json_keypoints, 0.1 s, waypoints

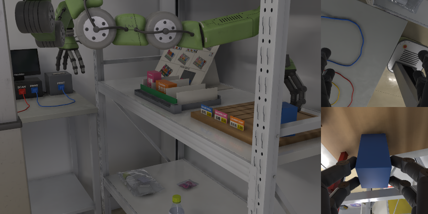R 566 -447 88, -10 -40 -91, 97 -24 0, 44, tips 18 -31 146, 18 29 146, -18 30 146, -18 -31 146. L 238 524 82, 0 0 -100, 32 -95 0, 126, tips 18 74 147, 18 -74 147, -18 -74 147, -18 74 147. Base. Camera -166 -1137 359, 45 85 -27, 89 -46 -1
{"right": {"points": [577.6, -399.2, 197.7, 534.9, -439.3, 88.2, 597.0, -454.5, 88.2], "thumb": [18.4, -30.7, 146.0], "index": [18.4, 29.3, 146.4], "middle": [-18.4, 29.7, 146.3], "ring": [-18.4, -30.9, 146.1]}, "left": {"points": [238.1, 524.5, 201.6, 261.4, 454.9, 81.8, 215.4, 593.6, 81.4], "thumb": [18.4, 74.0, 146.6], "index": [18.4, -74.1, 146.5], "middle": [-18.4, -74.1, 146.5], "ring": [-18.4, 74.1, 146.5]}, "base": [0.0, 0.0, 0.000]}

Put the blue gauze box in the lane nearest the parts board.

{"right": {"points": [577.5, -398.6, 197.9, 544.1, -441.2, 88.5, 587.9, -451.8, 88.6], "thumb": [18.4, -19.4, 144.3], "index": [18.4, 12.7, 142.6], "middle": [-18.4, 13.6, 142.4], "ring": [-18.4, -14.2, 142.6]}, "left": {"points": [238.1, 524.8, 201.5, 261.5, 455.2, 81.7, 215.4, 593.8, 81.2]}, "base": [0.0, 0.8, 0.001]}
